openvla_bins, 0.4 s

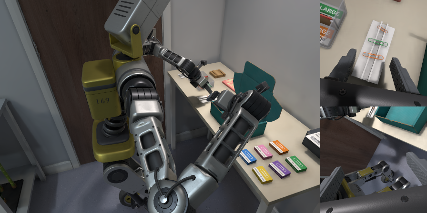R 212 8 727, -3 4 100, 81 59 0, 110. L 260 -101 1246, 58 47 66, 44 50 -75, 60. Base. Camera 720, -4 -82 -58

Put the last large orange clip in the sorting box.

128 128 128 128 128 128 255 129 132 130 128 128 128 139 128 128 128
